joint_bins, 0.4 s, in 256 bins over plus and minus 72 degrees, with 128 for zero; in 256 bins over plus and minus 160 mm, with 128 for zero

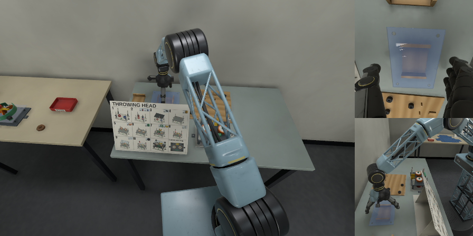R joints -14 59 -4 71 4 51 21, 872 177 898, -1 0 -100, 98 -20 -1, 152, tips 0 -97 173, 30 96 175, 0 96 175, -30 95 175. Torso joints 569. Base. Camera 15 195 1714, 61 -8 -79, -12 -99 0

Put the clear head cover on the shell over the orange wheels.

128 130 128 126 128 128 128 255 128 128 128 128 128 128 128 128 128 128 128 128 128 128 128 128
